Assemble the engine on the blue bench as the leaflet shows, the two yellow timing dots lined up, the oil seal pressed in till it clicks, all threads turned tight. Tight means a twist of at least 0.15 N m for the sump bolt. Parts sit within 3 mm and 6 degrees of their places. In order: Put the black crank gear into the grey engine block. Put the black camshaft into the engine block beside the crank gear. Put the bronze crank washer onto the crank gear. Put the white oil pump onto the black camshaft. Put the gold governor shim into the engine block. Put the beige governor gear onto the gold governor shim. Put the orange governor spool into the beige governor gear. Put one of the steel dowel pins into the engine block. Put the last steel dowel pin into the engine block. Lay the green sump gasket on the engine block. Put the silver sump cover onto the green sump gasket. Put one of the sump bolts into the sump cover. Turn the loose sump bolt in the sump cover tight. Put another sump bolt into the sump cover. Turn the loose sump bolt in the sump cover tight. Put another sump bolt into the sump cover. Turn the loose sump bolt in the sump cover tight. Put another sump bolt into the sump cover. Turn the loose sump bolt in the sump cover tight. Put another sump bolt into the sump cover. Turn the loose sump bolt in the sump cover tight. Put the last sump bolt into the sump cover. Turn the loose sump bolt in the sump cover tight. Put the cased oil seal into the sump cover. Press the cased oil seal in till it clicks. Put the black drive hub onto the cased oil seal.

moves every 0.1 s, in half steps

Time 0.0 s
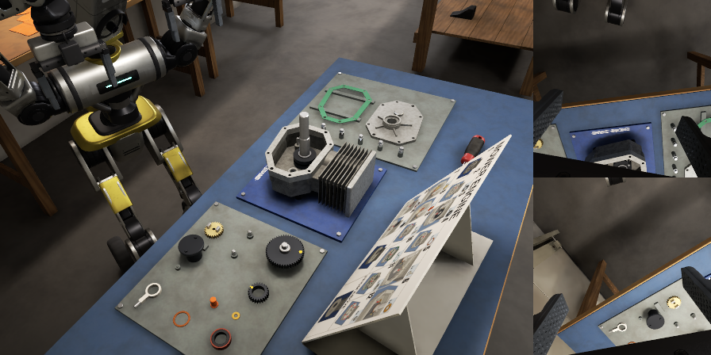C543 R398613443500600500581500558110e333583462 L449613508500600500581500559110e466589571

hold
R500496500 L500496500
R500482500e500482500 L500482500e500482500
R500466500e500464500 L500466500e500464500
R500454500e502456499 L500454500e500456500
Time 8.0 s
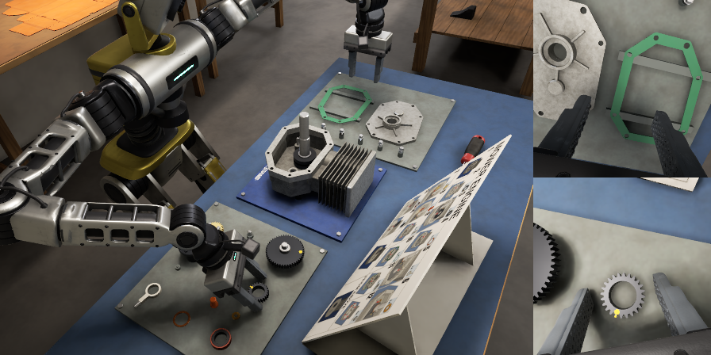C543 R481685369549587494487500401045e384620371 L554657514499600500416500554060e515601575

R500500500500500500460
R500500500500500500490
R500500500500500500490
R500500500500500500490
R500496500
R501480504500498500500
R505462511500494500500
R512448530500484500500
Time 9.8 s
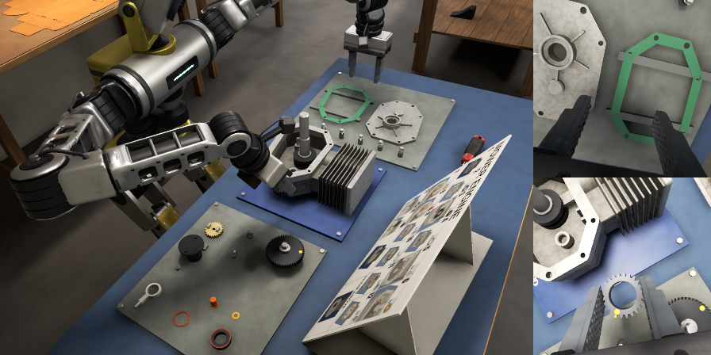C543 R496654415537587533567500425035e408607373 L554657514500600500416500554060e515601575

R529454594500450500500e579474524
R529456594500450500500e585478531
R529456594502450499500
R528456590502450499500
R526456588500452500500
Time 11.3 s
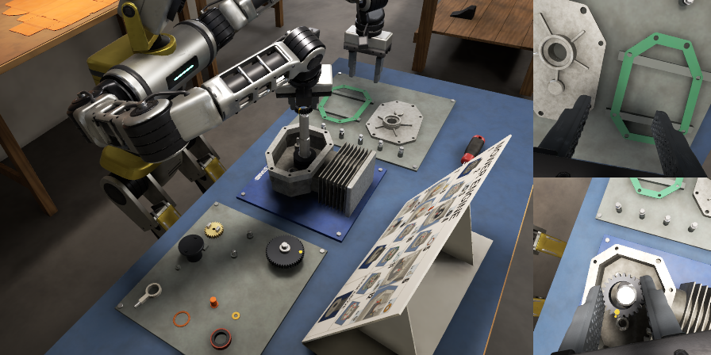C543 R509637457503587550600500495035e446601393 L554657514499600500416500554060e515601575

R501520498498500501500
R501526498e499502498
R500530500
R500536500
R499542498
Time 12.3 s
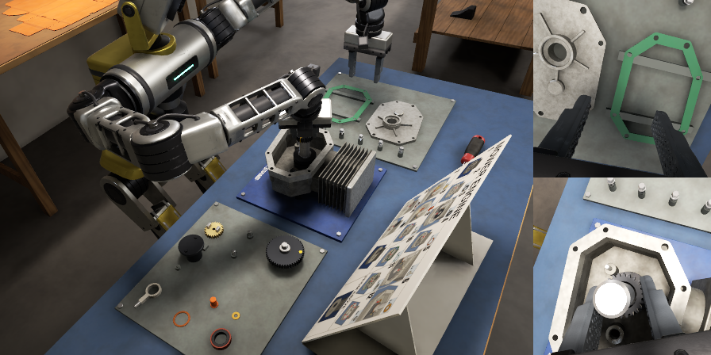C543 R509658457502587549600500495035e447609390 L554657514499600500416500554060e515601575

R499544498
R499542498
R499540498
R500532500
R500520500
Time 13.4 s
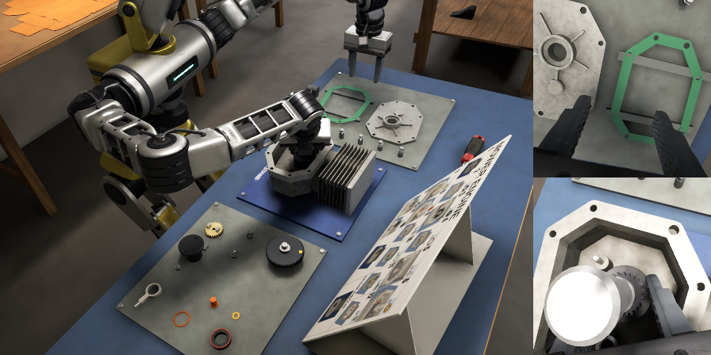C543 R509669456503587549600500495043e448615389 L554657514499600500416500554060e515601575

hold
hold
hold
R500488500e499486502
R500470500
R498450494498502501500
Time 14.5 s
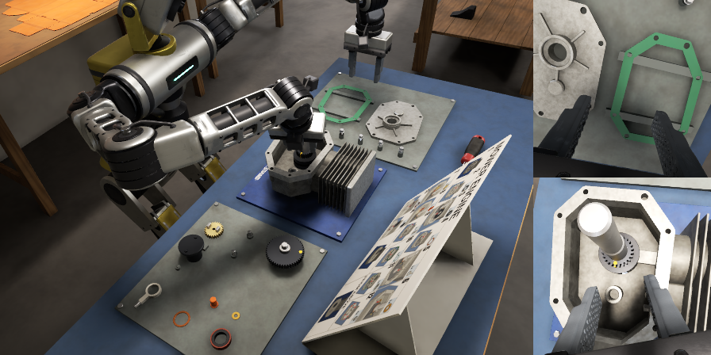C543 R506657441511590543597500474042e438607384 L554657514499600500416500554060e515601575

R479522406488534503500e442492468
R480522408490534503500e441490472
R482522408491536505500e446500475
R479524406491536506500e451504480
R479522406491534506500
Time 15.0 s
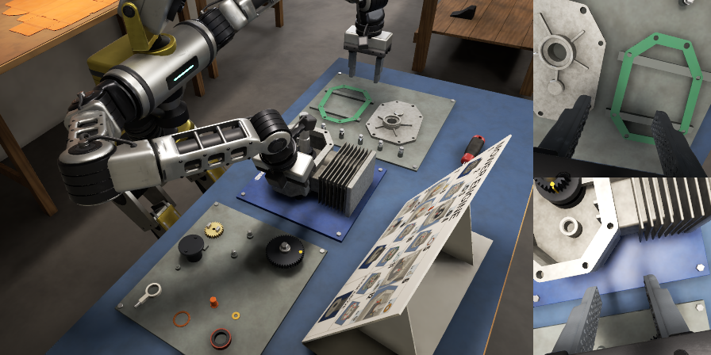C543 R500663416519593530583501444042e423607376 L554657514499600500416500554060e515601575

R479522406491534506500
R479522406491534506500
R480522410491534506500
R482518424493528506500
R485514444495520505500
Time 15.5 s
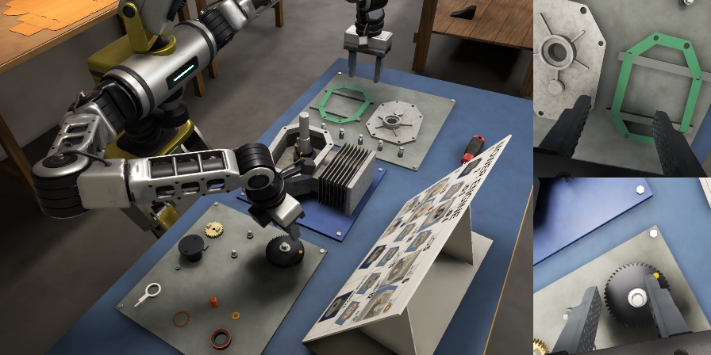C543 R495669393521596518563500423042e413609373 L554657514500600500416500554060e515601575

R491508465497514503500
hold
R499500496
R500500500
hold
R500506500
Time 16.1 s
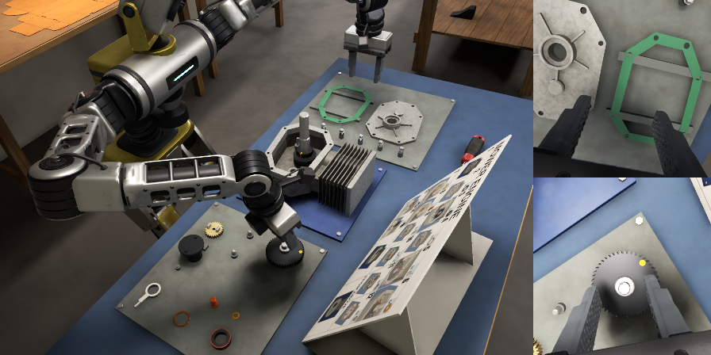C543 R494669390521596516560500420042e412609373 L554657514499600500416500554060e515601575

R502516499498500501500
R502526499e506500500
R500530500
R500526500
R500520500
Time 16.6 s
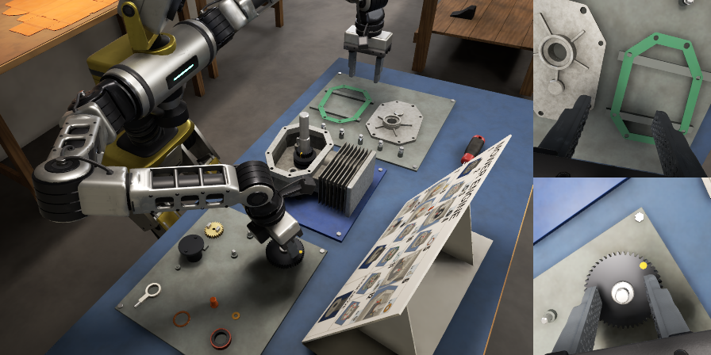C543 R495676390521597515560500420042e413611372 L554657514499600500416500554060e515601575

R500510500
hold
hold
hold
R500500500500500500460
R500500500500500500460
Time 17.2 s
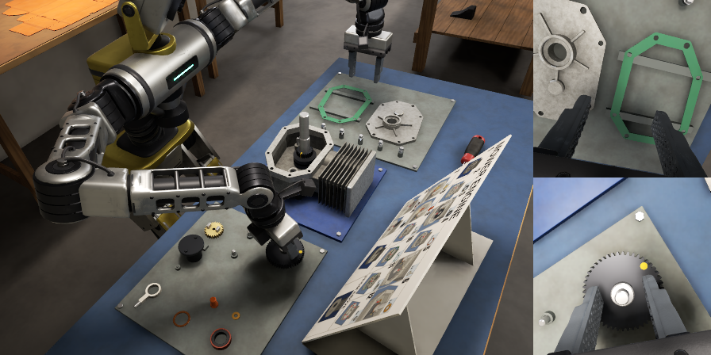C543 R495677390521597515560499420024e413611372 L554657514499600500416500554060e515601575

R500500500500500500476
hold
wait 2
R500490500
R500472500
R501444504500496500500
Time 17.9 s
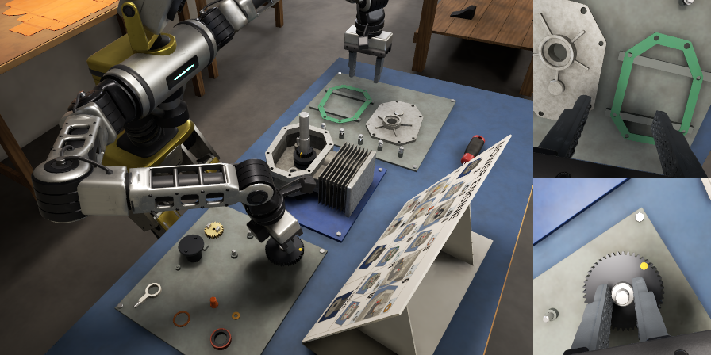C543 R494673390520597515560500420021e413610372 L554657514499600500416500554060e515601575

R503416510500492500500
R505408528500484500500
R507418550500470500500
R509438564500460500500e527472516
R508458568500456500500e531476516
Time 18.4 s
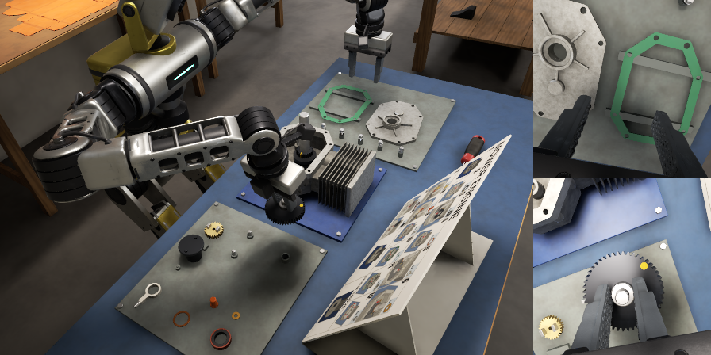C543 R496654401516597519578500438021e416603375 L554657514499600500416500554060e515601575

R508474568500456500500e533484516
R508484568500456500500e537490515
R508488568502458499500e540494516
R508494568502458499500e540494518
R508496568500456500500
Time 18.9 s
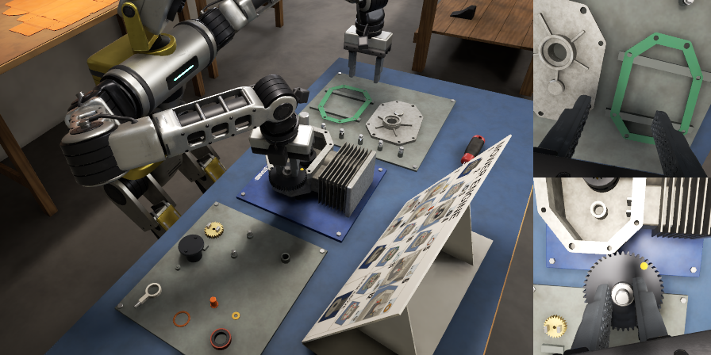C543 R498651420507597524597500474021e426600380 L554657514499600500416500554060e515601575

R508496568500456500500
R508496568502456499500
R507498566502458499500
R507500564500458500500
R507510564500458500500
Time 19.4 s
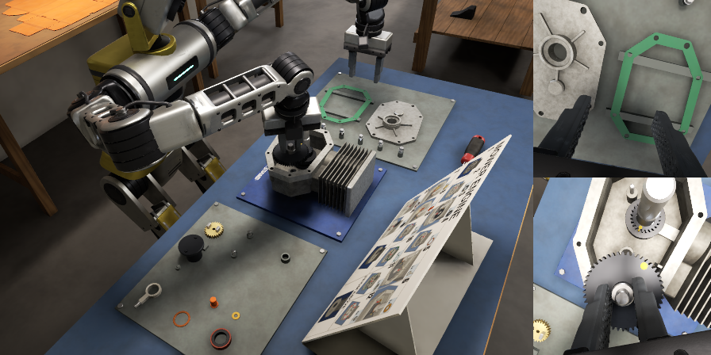C543 R500651438496597525599500515021e439600387 L554657514500600500416500554060e515601575

R506520552500466500500
R504528532499480498500
R502524514501490498500
hold
hold
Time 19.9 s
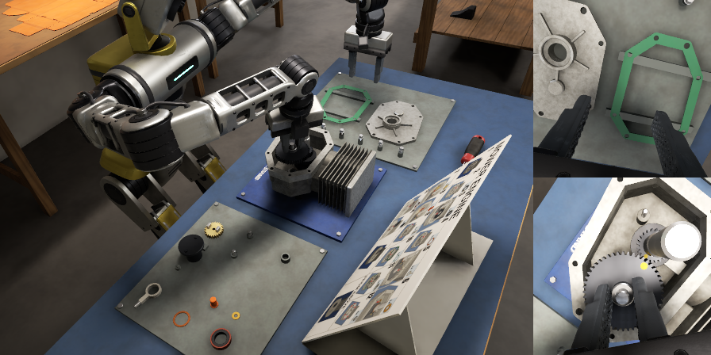C543 R501656444493597525596499529021e445603390 L554657514499600500416500554060e515601575

hold
hold
R500514500499500502500e503500503
R500530500e504506501
R501534502e504510499
R498528501
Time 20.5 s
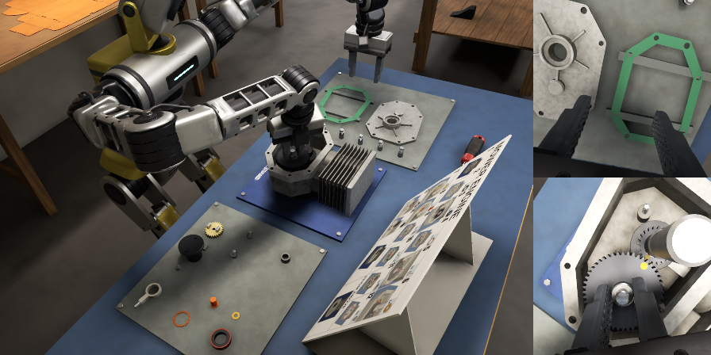C543 R501662444492597524596500529021e446605390 L554657514500600500416500554060e515601575

R498522501
R500516500
R500514500
R500512500
R500506500
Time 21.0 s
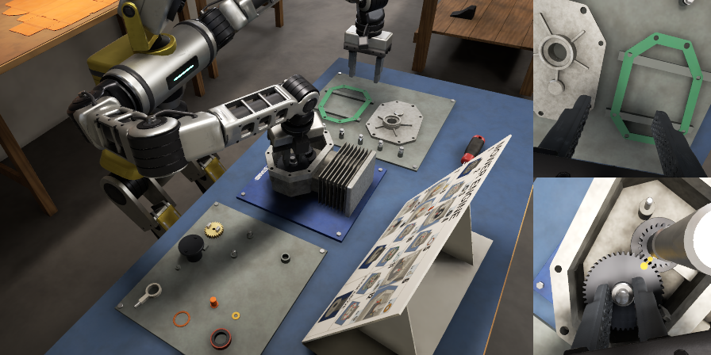C543 R501667444492597524596500529021e446607390 L554657514499600500416500554060e515601575

hold
hold
R500498500
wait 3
R500500500500500500525
hold
hold
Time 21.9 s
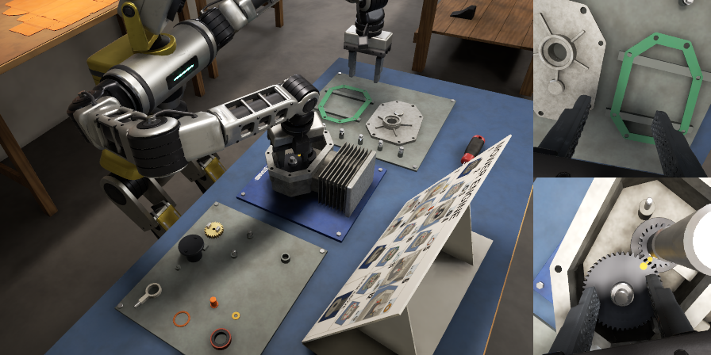C543 R501667444492597524596500529046e446607390 L554657514500600500416500554060e515601575

hold
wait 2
R500494500
R498478501
R495462495500502500500
R484454479502508499500
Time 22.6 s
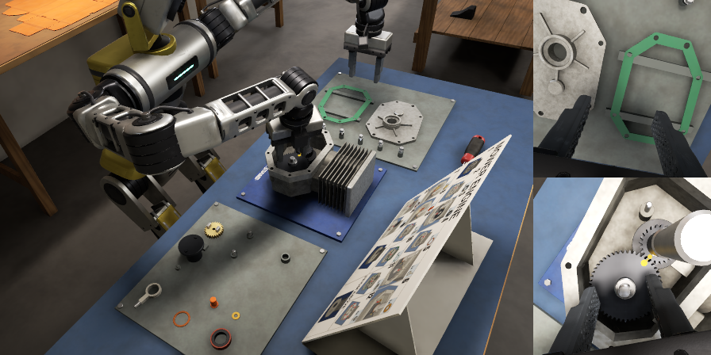C543 R500661444493597524596500528046e445605390 L554657514499600500416500554060e515601575

R473462462504512501500
R463486446504516501500
R453508434505520503500
R449520425507522502500e419516451
R446522421508522500500e411520455
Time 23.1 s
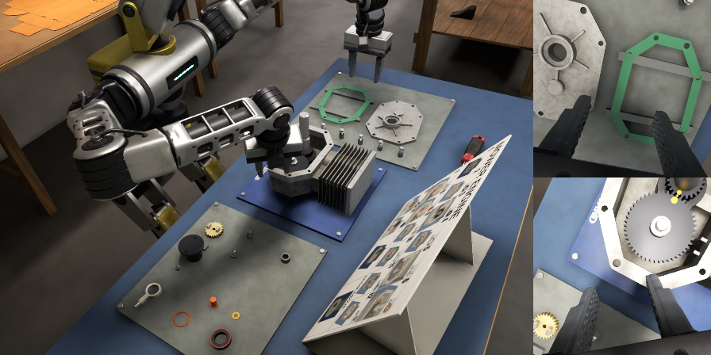C543 R488660427497595531599500511046e428606379 L554657514499600500416500554060e515601575

R444524422506524500500e407524461
R443524420507524502500e404528468
R445524419509524502500e409528477
R445524419508524500500
R445524419506524500500
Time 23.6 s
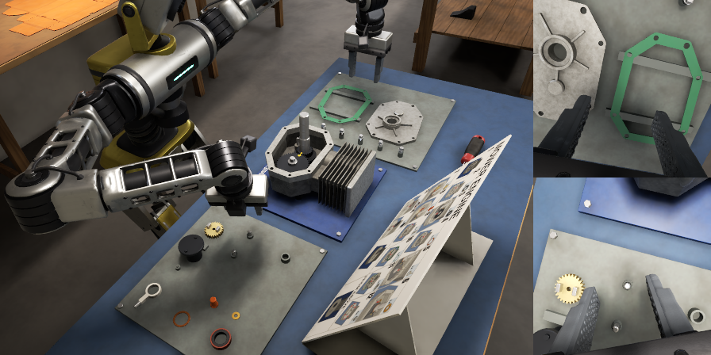C543 R473667405505593538599500487046e402614370 L554657514499600500416500554060e515601575

R445524419506524500500
R447524419506524498500
R445524419506522498500
R445522419506522498500
R447522419506524498500
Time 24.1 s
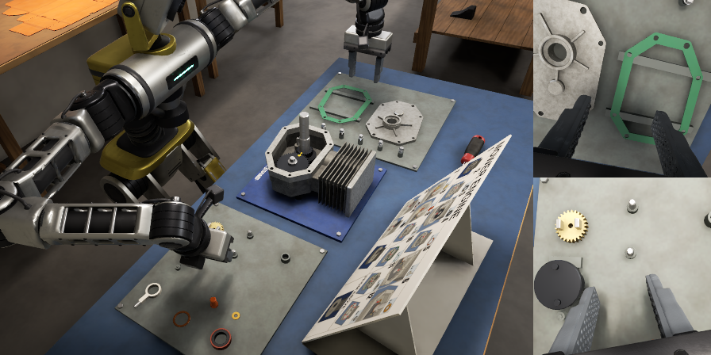C543 R459673383515590541594500466046e381622372 L554657514499600500416500554060e515601575

R447524419506524498500
R447522419506524498500
R451522424505522497500
R458518435505520497500
R468514451504514499500
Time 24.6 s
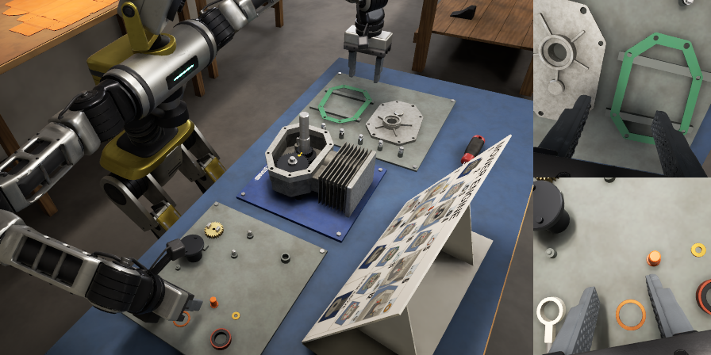C543 R446679363526587542585500447046e369626375 L553657514500600500416500554060e515601575

R481508468502508499500
R492504486500504500500
hold
hold
R501514502
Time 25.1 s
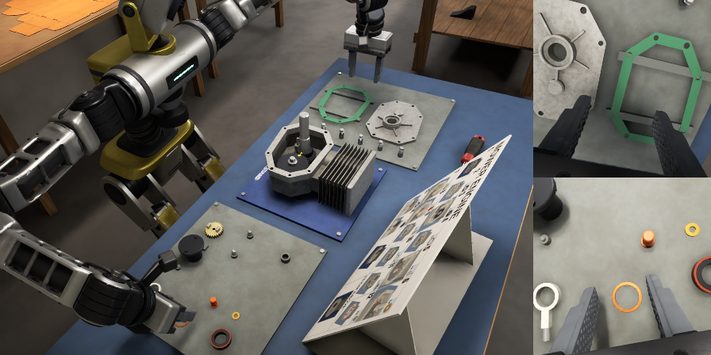C543 R444680360527587542584500445046e369626376 L554657514499600500416500554060e515601575

R502528501
R502528499
R500522500
R500512500
hold
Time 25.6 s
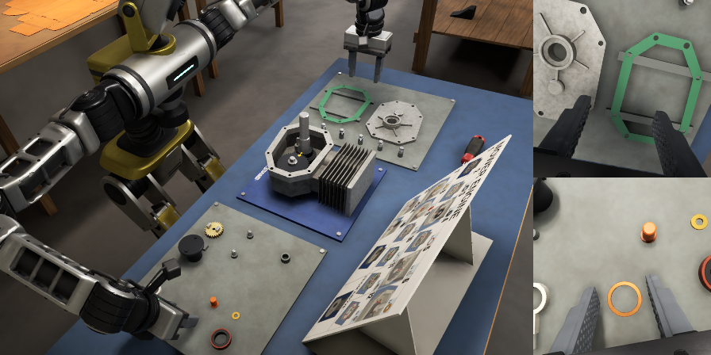C543 R444685360527587542584500445046e369627375 L553657514500600500416500554060e515601575

R500502500
hold
R500502500500500500481
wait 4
R500502500500500500493
R500498500
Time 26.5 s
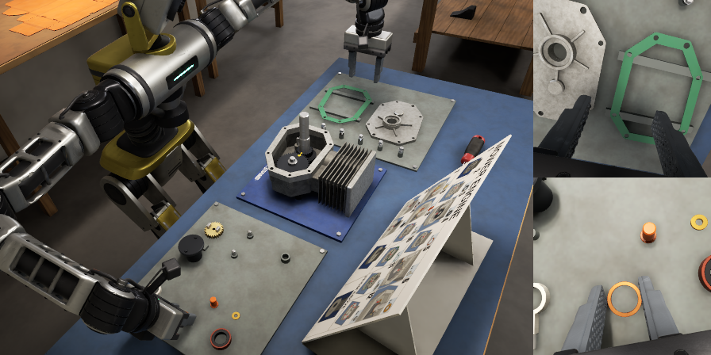C543 R444685360527587542584500445032e369627375 L554657514499600500416500554060e515601575

R503482503500500500504
R507464511
R520450528
R533446547
R544452563
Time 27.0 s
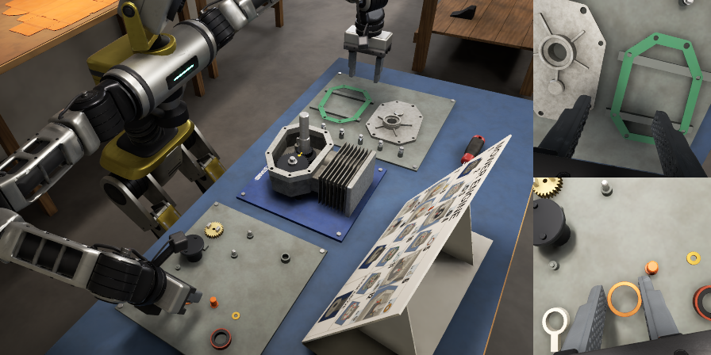C543 R449674368527587541584500445032e369626375 L554657514499600500416500554060e515601575

R548460572
R554464579e525486491
R558464584e532480489
R558466584e541478489
R558466584
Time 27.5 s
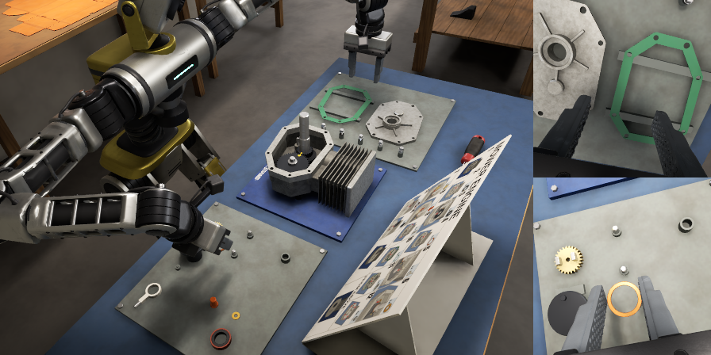C543 R464665389527587541584500445032e376622373 L553658514499600500416500554060e515601575

R557464582
R556462584
R556464584
R558464584e572462497
R558464584e575458503
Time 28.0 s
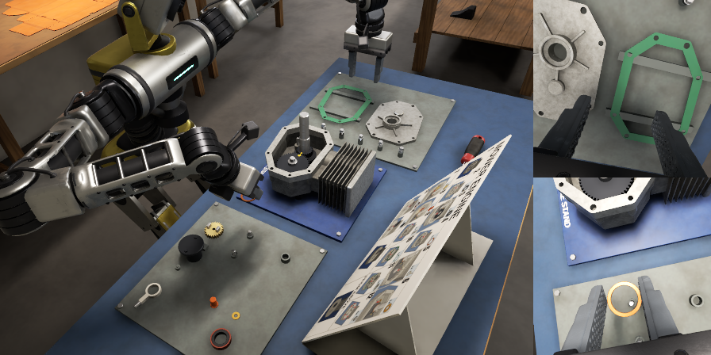C543 R480655413527587542584500445032e394614371 L554657514500600500416500554060e515601575

R558464584e579460508
R557466582e582464513
R557464582e582460521
R558464584
R558464584500500500500
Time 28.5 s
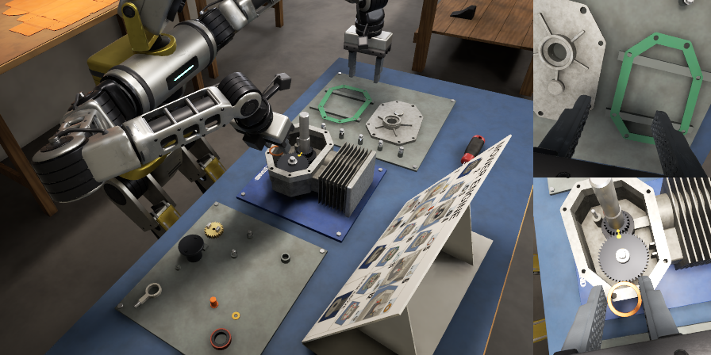C543 R495645435527587542584500445032e416603375 L554657514500600500416500554060e515601575

R557464582
R555466581
R548470572
R538478558e550474540
R528494542e535484530
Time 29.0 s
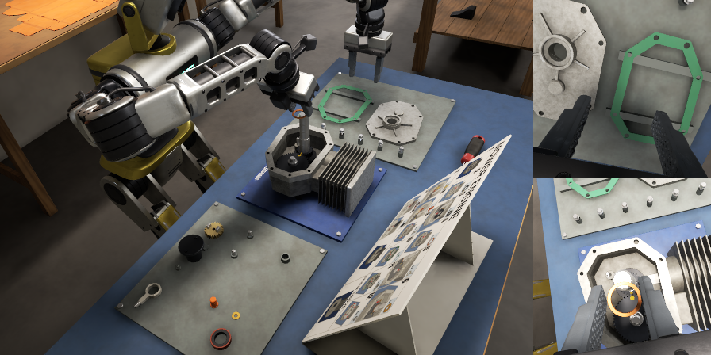C543 R508638455527587542584500446032e435595387 L554657514500600500416500554060e515601575

R520506528e524496519
R512510513e513502509
hold
R500500500
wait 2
R498508501
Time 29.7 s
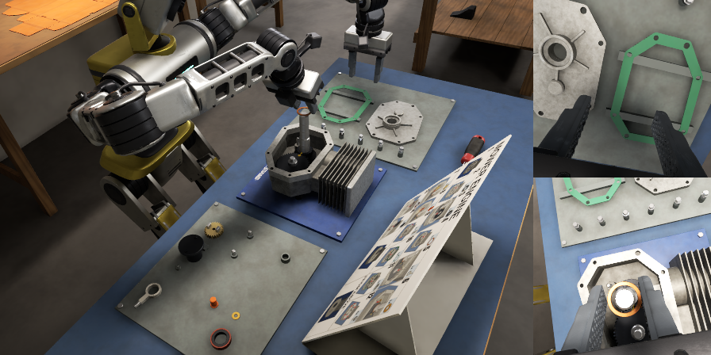C543 R510639457527587542584500445032e439594390 L554657514499600500416500554060e515601575

R498518501
R498528501
R500536500
R500542500
R500544500
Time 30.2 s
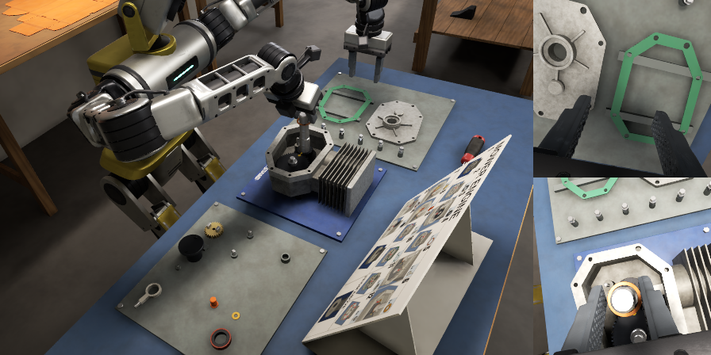C543 R510647457527587542584500445032e439597389 L554657514500600500416500554060e515601575

R500544500
R500546500
R500546500
R498544501
R498544501
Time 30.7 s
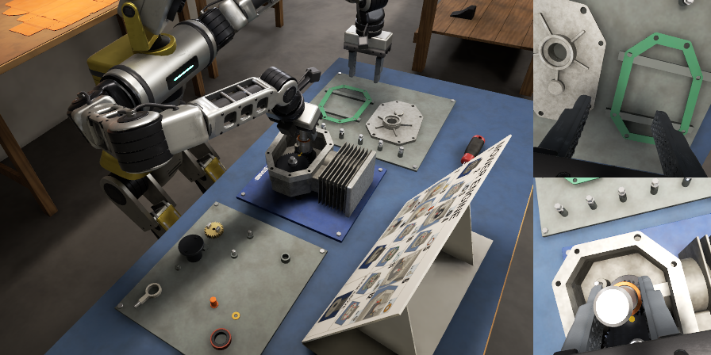C543 R510659457527587542584500446032e441603388 L554657514499600500416500554060e515601575

R500542500e506512498
R500532500e504506501
R500520500
R500510500
hold
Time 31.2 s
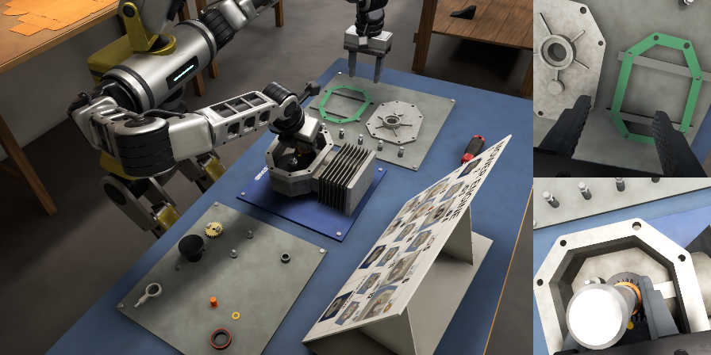C543 R510666457527587542584500446032e442605388 L553657514499600500416500554060e515601575

hold
R498502501500500500510
R498502501500500500507
hold
hold
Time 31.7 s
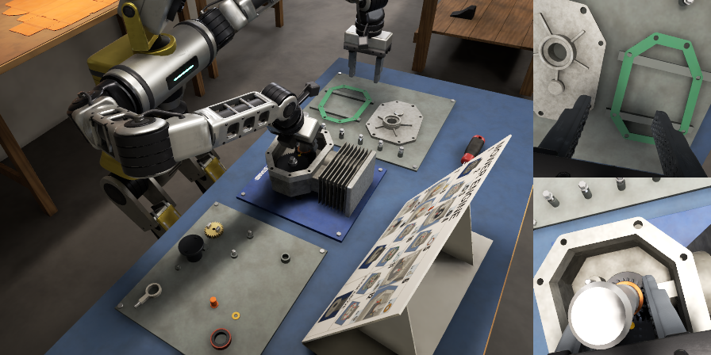C543 R510667458527587542584500446039e442605387 L554657514499600500416500554060e515601575

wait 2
R502496499
R500480500
R500458500
R500432500
R500412500
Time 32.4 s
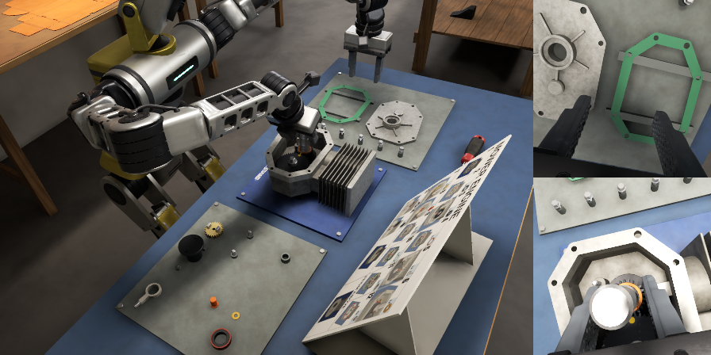C543 R510658457527587542584500445039e441602388 L554657514499600500416500554060e515601575

R499402498
R494408493
R474442474499500502500e467472492
R454478452497502503500e448486475
R440508439495504503500
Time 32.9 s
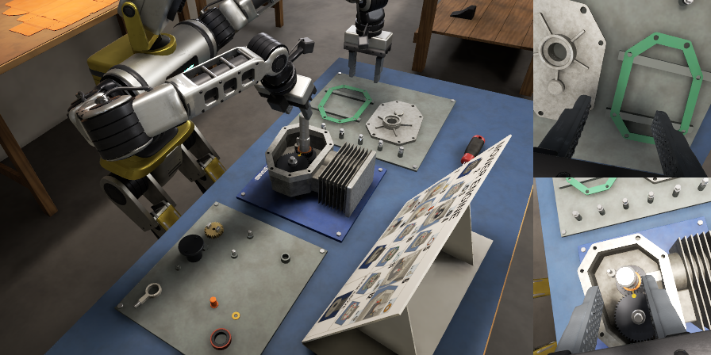C543 R505639452527587540583500445039e433594386 L554657514499600500416500554060e515601575

R435528435493504504500
R432536431493502506500
R429538430493502506500
R427538428493504506500
R427538426493504506500e414530473
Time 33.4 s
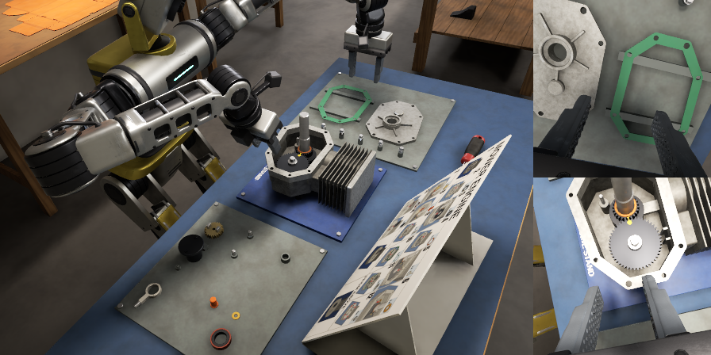C543 R486648433525591534581500442039e412601375 L554657514499600500416500554060e515601575

R427536426493504506500e412532480
R427536426493504506500e411538486
R427538428493502506500e413542492
R429538428493502506500
R428536426493504506500
